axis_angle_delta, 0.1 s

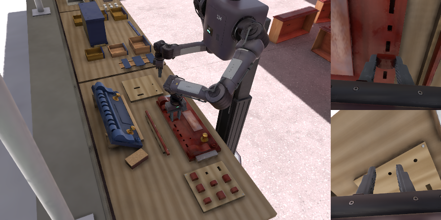R 291 -340 104, 0 0 -100, 44 90 -1, 37. L 357 65 75, 0 0 -100, 100 0 0, 33. Base. Camera 827 1035 1137, -28 -68 -68, -93 38 1

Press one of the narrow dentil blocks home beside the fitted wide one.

right position: 0.0 0.0 0.0
left position: 0.2 -6.0 -0.6; rotation: -0.77 -0.61 -0.16 0.2; gripper: 0.1
base: 0.0 0.0 0.0
